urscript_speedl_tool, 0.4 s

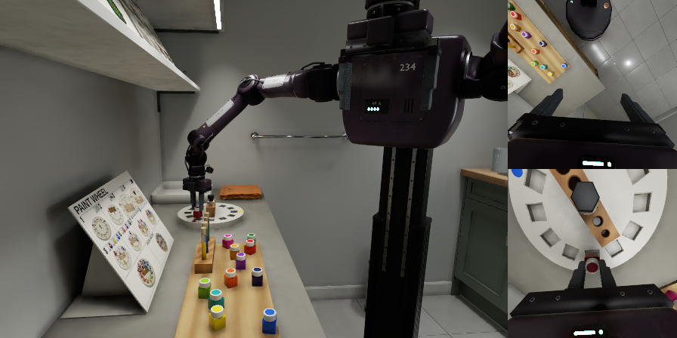R -229 393 1238, 0 100 0, 91 0 -40, 25. L 199 -16 494, 0 100 0, 78 0 -63, 110. Base. Camera 470, 0 18 98, 100 -1 0

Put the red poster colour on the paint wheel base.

speedl(in_tool([0.000, 0.000, 0.010, 0.00, 0.00, -0.02]), a=5) # right
rq_move(255) # right
speedl(in_tool([-0.001, -0.001, 0.000, 0.00, 0.00, 0.00]), a=5) # left
rq_move(0) # left
set_base([0.000, 0.000, 0.000])
